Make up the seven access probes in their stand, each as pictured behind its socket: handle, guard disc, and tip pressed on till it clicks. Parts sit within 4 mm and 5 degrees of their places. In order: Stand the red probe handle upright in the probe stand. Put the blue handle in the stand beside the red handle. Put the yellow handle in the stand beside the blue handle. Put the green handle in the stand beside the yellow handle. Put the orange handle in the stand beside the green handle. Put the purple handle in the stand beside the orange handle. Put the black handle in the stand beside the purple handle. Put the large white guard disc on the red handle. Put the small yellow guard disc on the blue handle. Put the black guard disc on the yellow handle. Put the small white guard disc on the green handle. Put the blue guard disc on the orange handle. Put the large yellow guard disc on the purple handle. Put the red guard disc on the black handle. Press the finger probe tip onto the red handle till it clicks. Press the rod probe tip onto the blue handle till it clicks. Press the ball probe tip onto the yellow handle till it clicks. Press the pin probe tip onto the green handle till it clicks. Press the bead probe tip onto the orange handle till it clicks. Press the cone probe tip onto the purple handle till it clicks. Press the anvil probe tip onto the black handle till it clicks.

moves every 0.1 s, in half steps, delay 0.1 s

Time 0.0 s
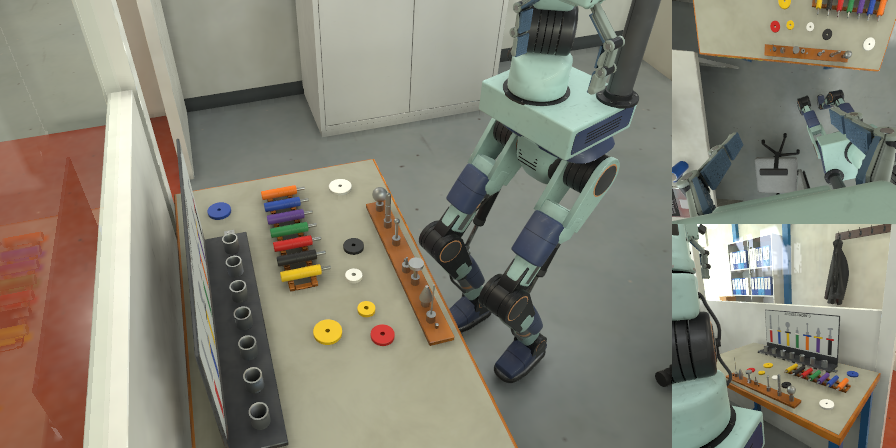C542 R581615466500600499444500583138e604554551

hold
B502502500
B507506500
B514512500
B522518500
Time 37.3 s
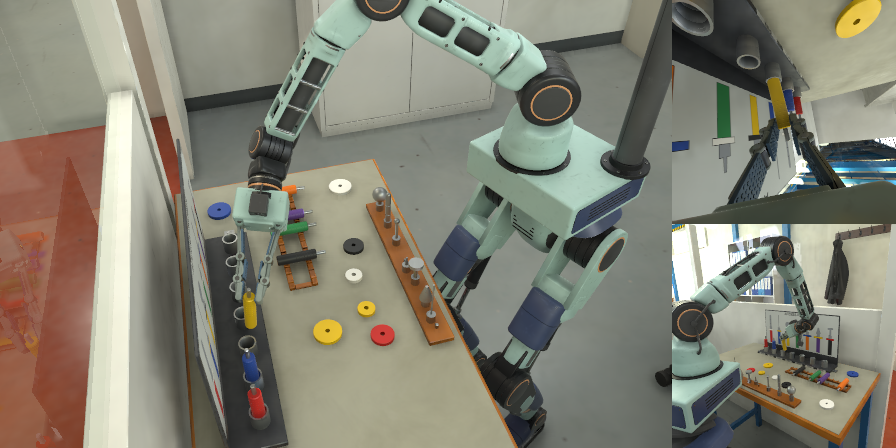C542 R455698431488547413599508491020e516594504

R488504476490514488500
R490506482494508494500
R493508485497504497500
hold
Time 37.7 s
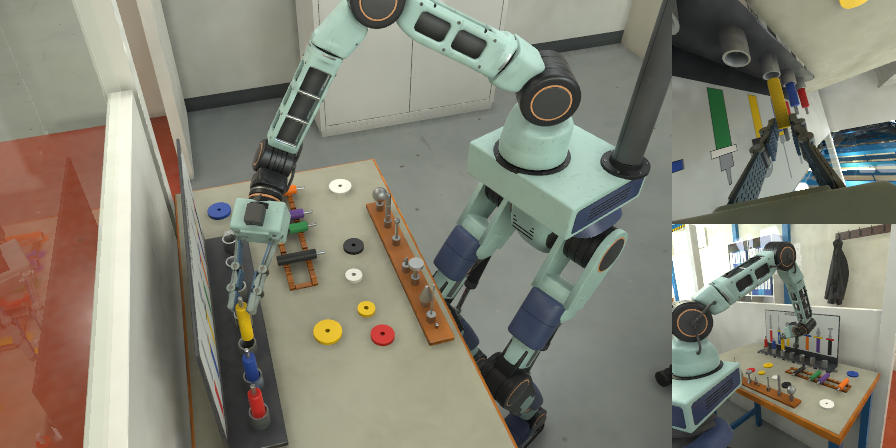C542 R452699427483542411598500482020e513598505

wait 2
R500500500
hold
R499506498
R499514498502500499500
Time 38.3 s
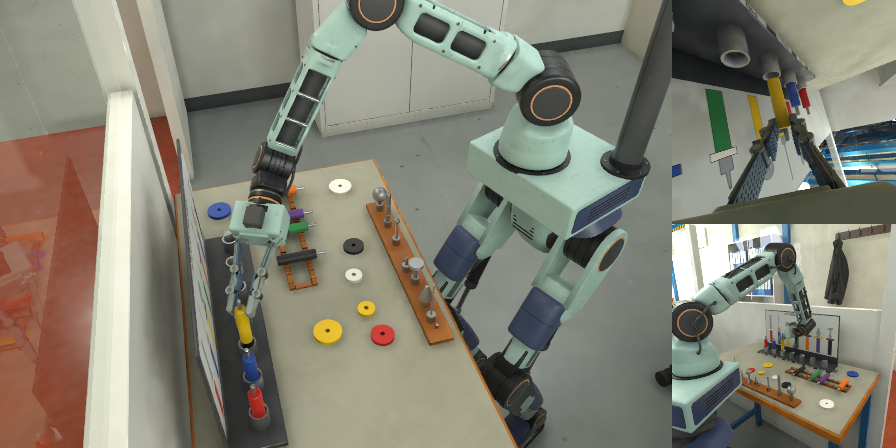C542 R452699426483542411598500481020e513599504

R499524498
R500532500
R500534500
R500532500
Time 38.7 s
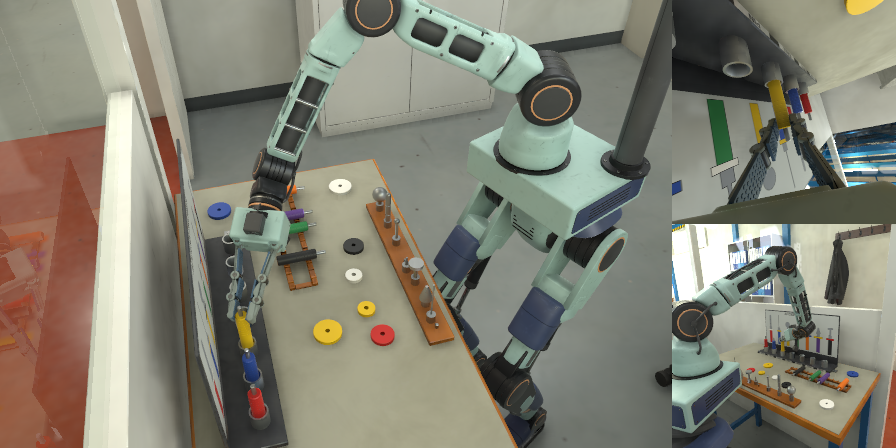C542 R452703426483543411598500481020e511602504

R500520500
R500512500
hold
hold
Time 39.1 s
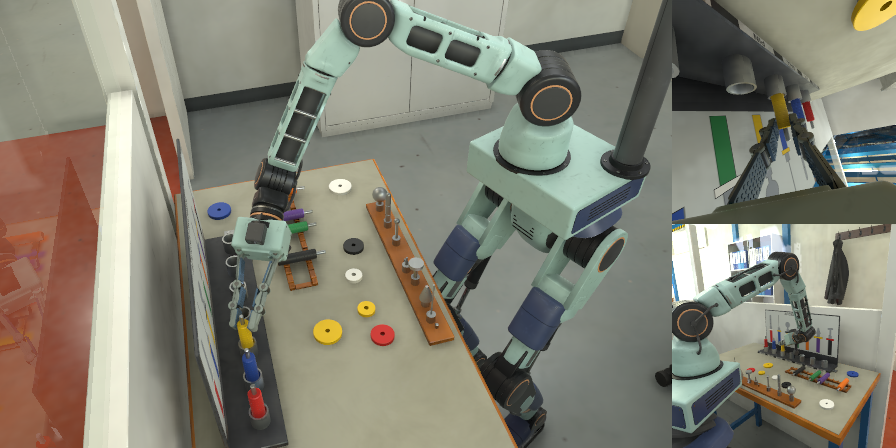C542 R452709426483543411598500481020e509606504

hold
R500500500500500500510
hold
hold
hold
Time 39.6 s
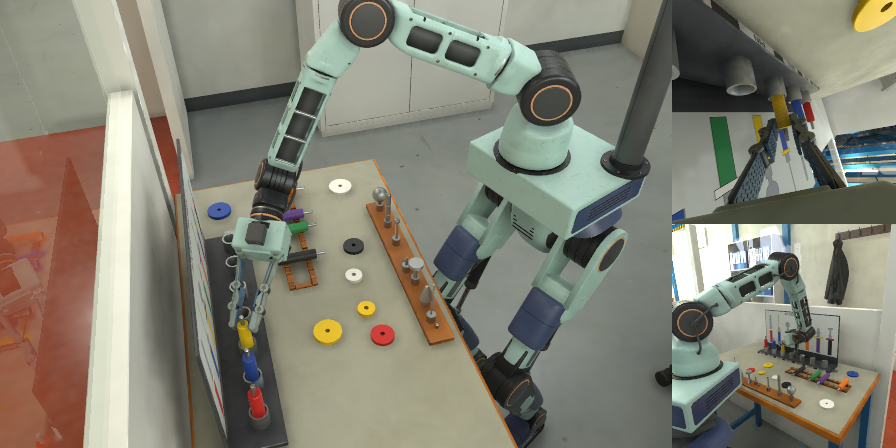C542 R452709426483543411598500481027e509606504

R502498506
R504492518
R506486532503498501500
R507486542504494505500
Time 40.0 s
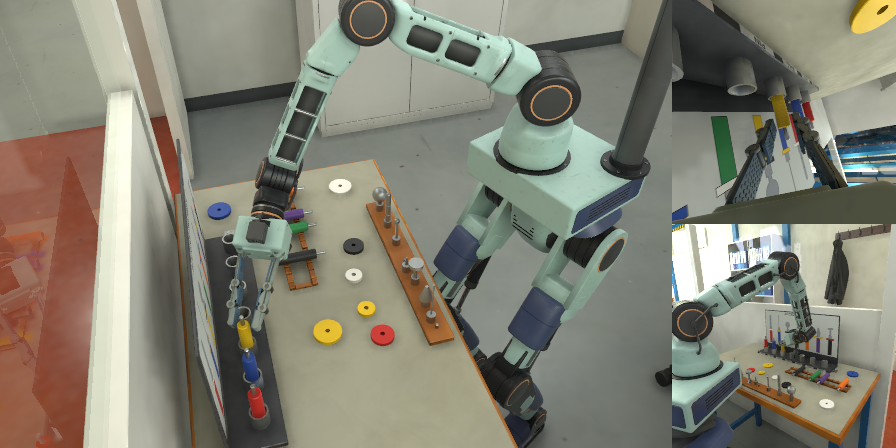C542 R452709427483543411598500481030e510605505

R508488546507490510500
R509494543513484515500
R509494541518478517500
R509498541519476519500
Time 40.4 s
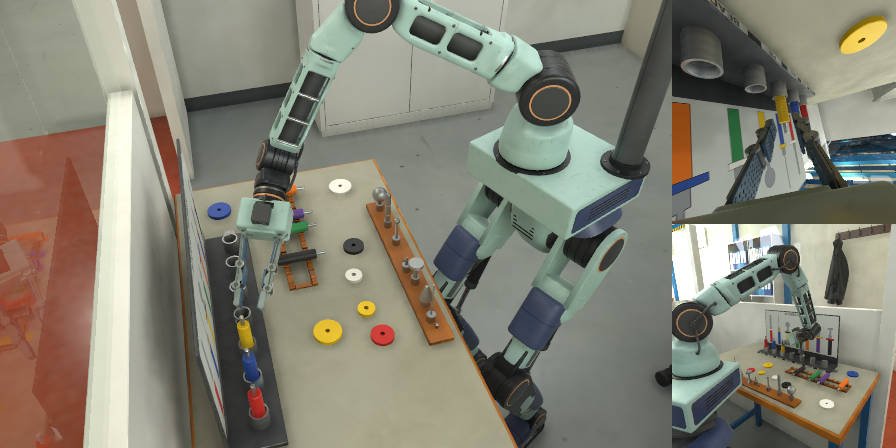C542 R454706437486547413599508488030e512600508

R509498541519476521500
R509500541519476521500
R508500539519474521500
R509502541521474521500
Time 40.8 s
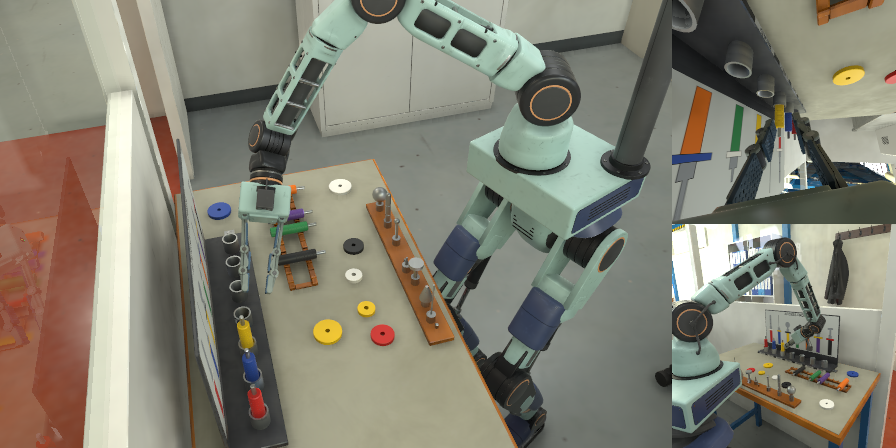C542 R456705446493558419597523508030e515596507

R510500539521476521500
R510500539519476519500
R510500539519476521500
R511502541519476521500
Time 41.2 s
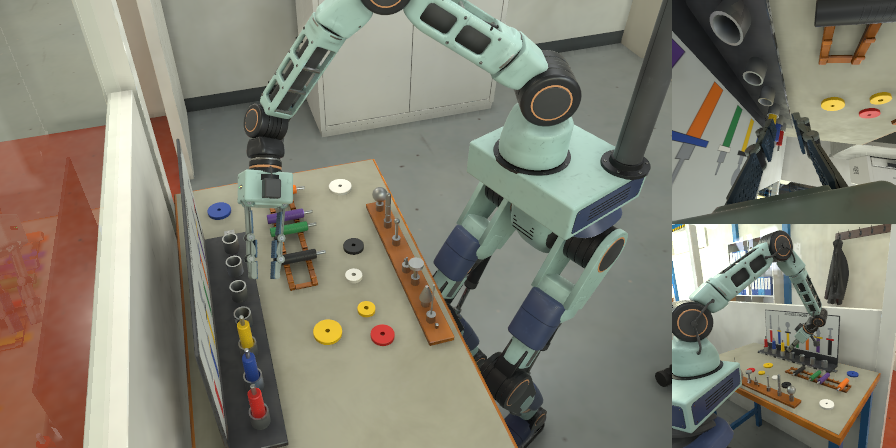C542 R458706455498569428589535530030e518591505

R511502541521476521500
R510504539521476519500
R510502539519476519500
R513502540519476521500
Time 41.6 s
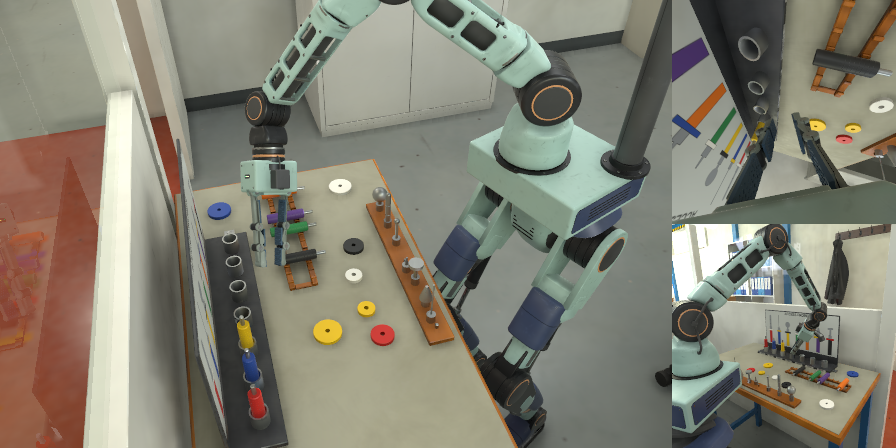C542 R460706462498578437577541548030e521586504

R511502541519476521500
R512504538521476521500
R513506540521476521500
R512504538521476521500
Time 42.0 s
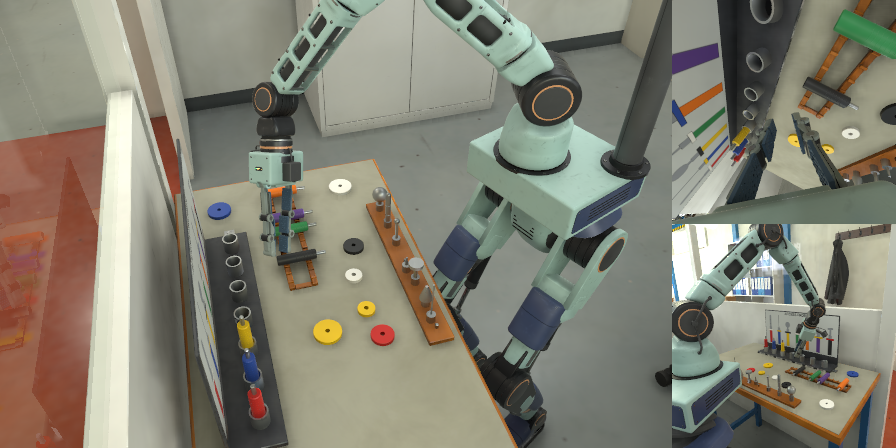C542 R463707472495587450558543569030e526581503

R511506541519476521500
R512506538519476521500
R513506540521476519500
R513506540521476519500
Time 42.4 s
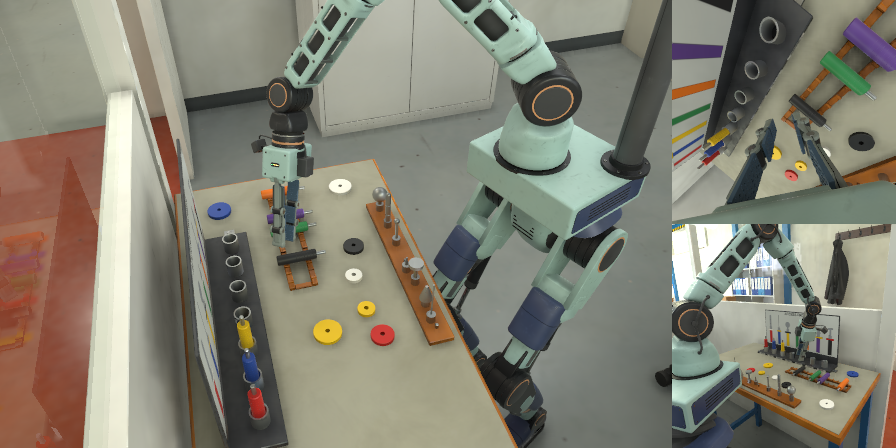C542 R466708481488592462537539584030e531577503

R513506540521476521500
R515508539519476521500
R515508539519476521500
R513510540521476521500
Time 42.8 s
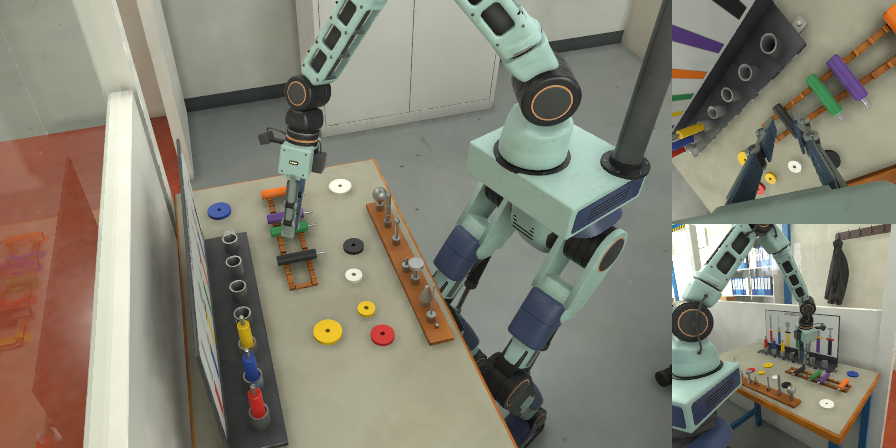C542 R469709489480594474515529594030e535573505

R512508538521476521500
R512510538519476519500
R513512540519478519500
R511514536518478517500
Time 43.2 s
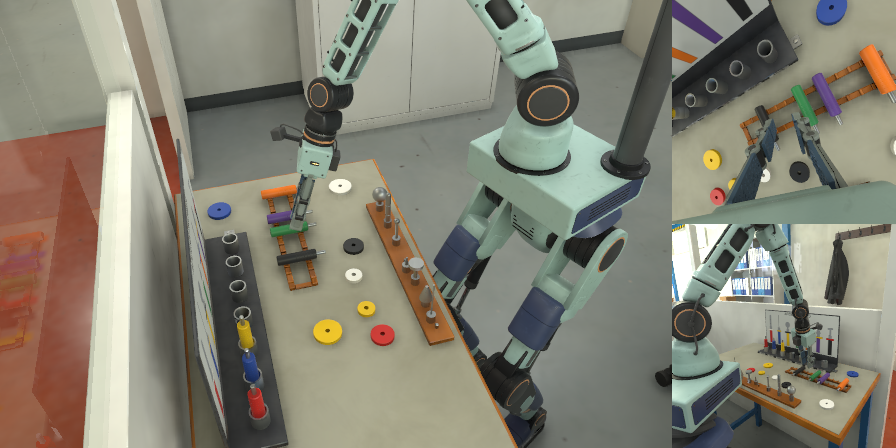C542 R472711498469594484494515599030e539571511

R512514532516482516500
R510514531511486513500
R508514527507490508500
R504514518
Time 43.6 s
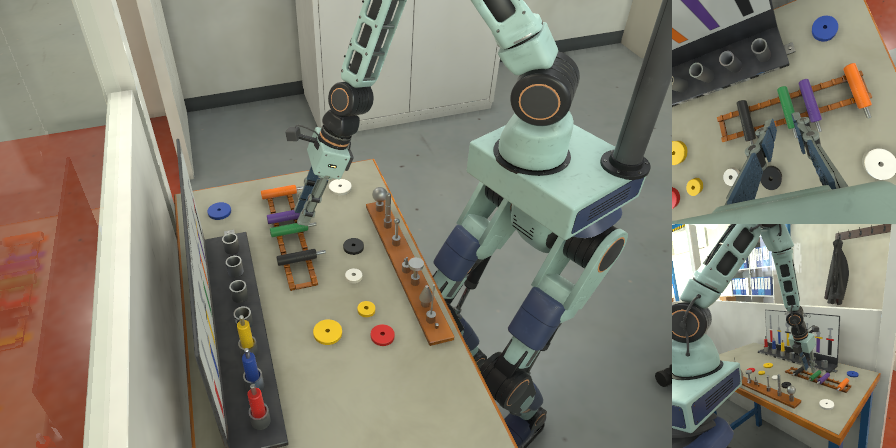C542 R474714505460591490479502598030e540572525

R502512508501498502500
hold
hold
hold
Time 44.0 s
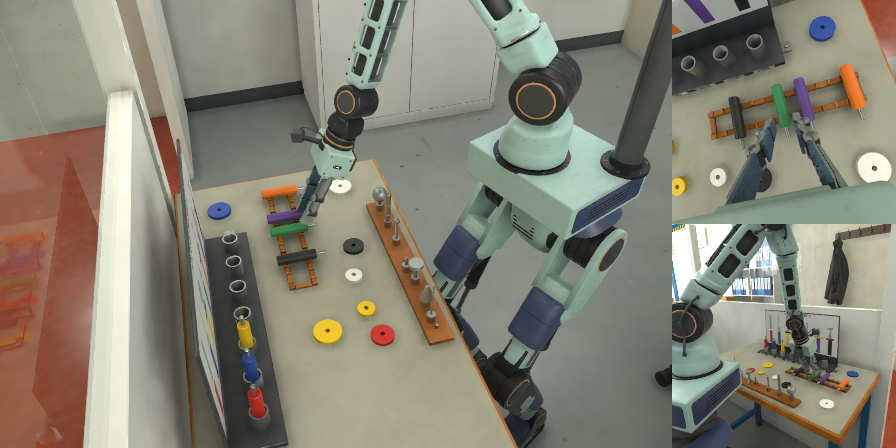C542 R475717508458590490477500597030e540575531

hold
R500510500502500499500
R500520500
R500530500
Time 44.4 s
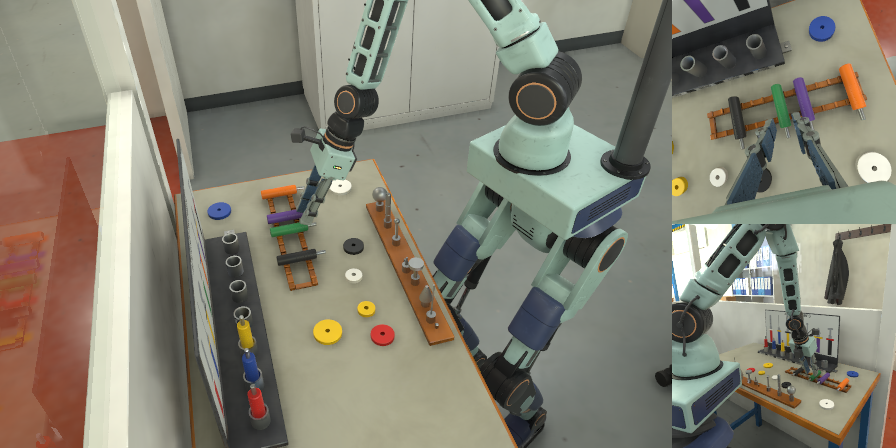C542 R475717508458590491477499597030e539575530

R500532500
R500526500
R500516500
hold
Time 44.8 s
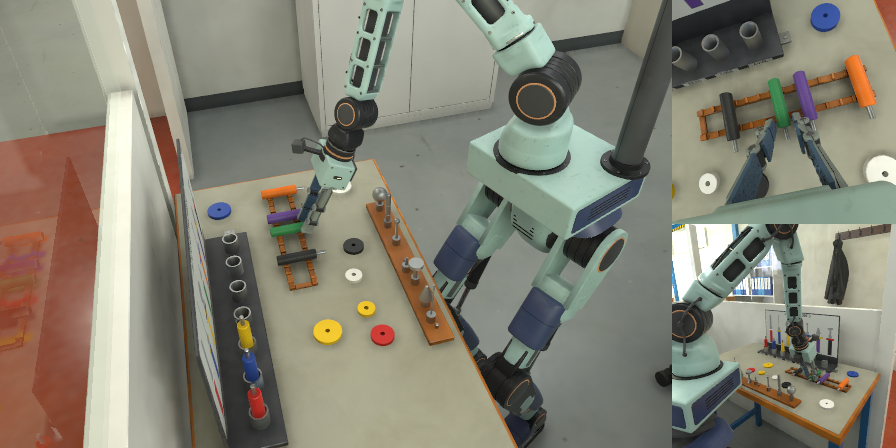C542 R475723508458590491477499597030e535580533

hold
hold
hold
R500500500500500500469
hold
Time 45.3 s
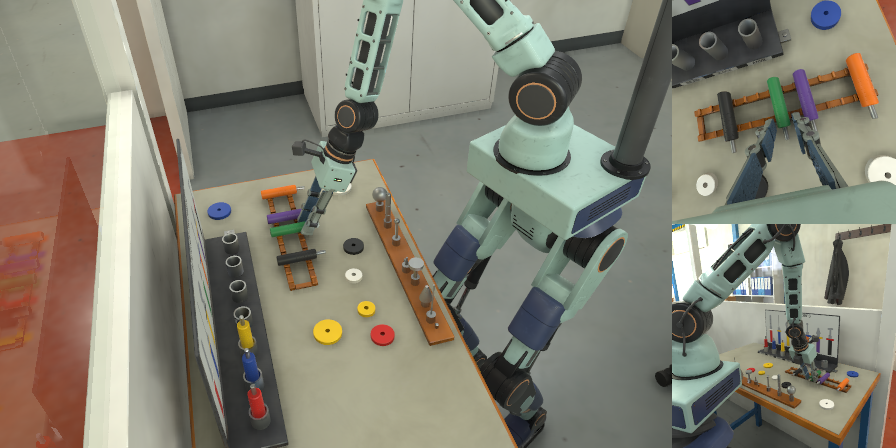C542 R475724507458590491477499597030e534581534

hold
hold
hold
hold
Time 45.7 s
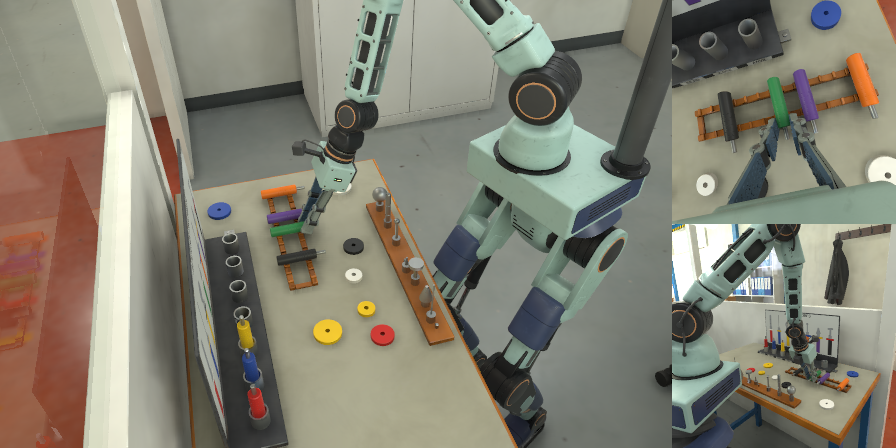C542 R475724507458590491477499597021e534581534

hold
hold
R500486500499500498500
R499472496499502496500
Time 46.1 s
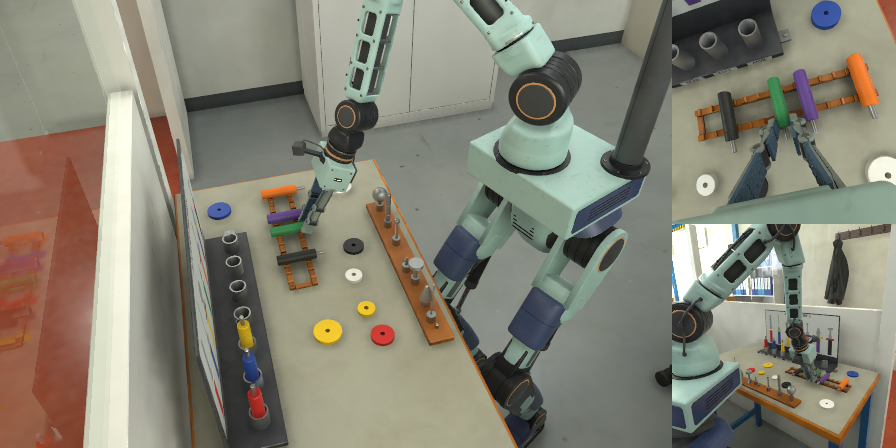C542 R475724507458591491477499597020e534581534

R496464489493508492500
R491462480488514487500
R485464473484520482500
R484470469481524481500
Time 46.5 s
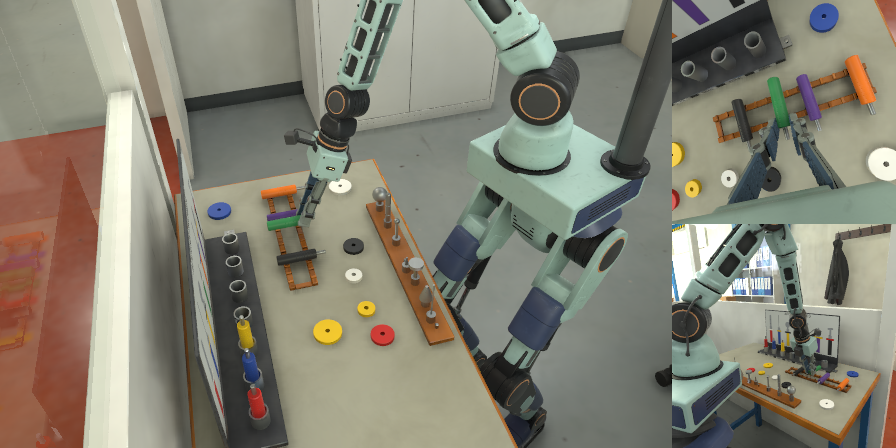C542 R474716505464593487484507598020e538574525

R483472467481526479500e496490420
R484474469481526479500e492498435
R483476467481524479500e491504457
R485480467481524479500e488510475
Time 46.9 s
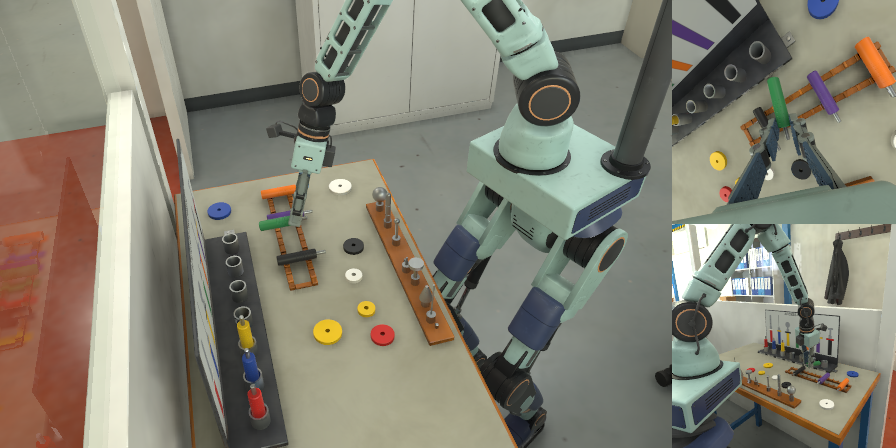C542 R470710498476595479506523597020e537572508

R485480467479524479500e486512483
R483480466479524479500e484514490
R483482466479526479500
R485484467481526479500
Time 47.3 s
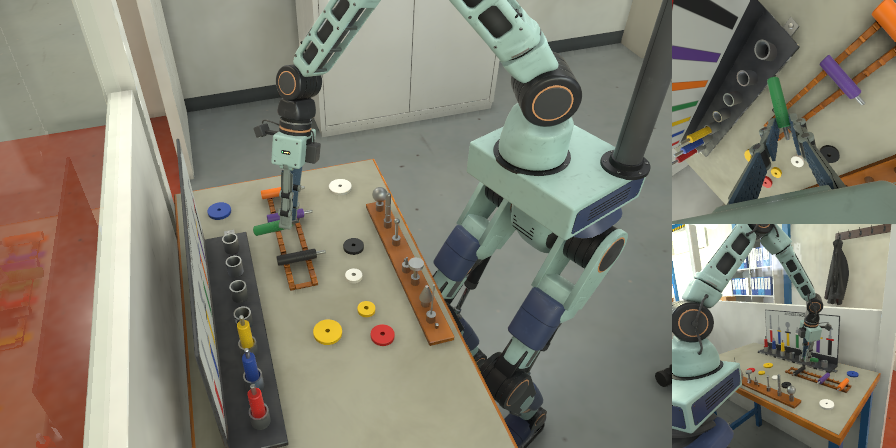C542 R467706490487594468528535590020e534574504

R485484465479524479500
R483484466479524479500
R483486466479524479500
R485486467481524479500
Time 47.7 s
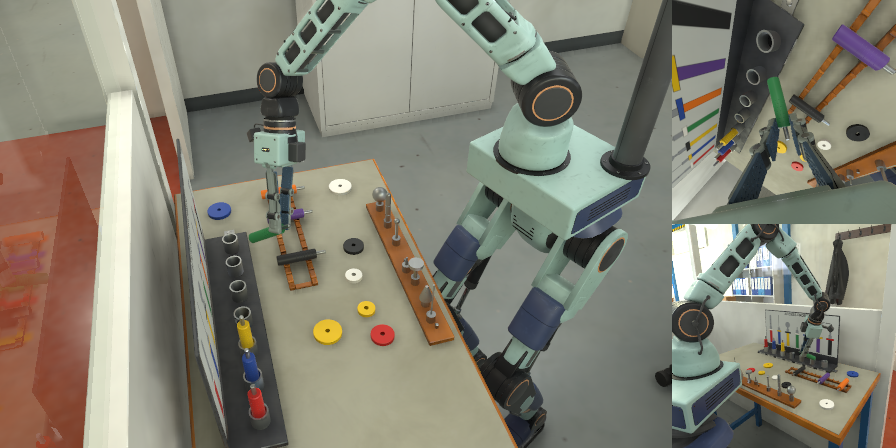C542 R463702483494589455550542576020e529578503

R485486465479526479500
R485486465479524479500
R485488465479524479500
R484488463481524479500
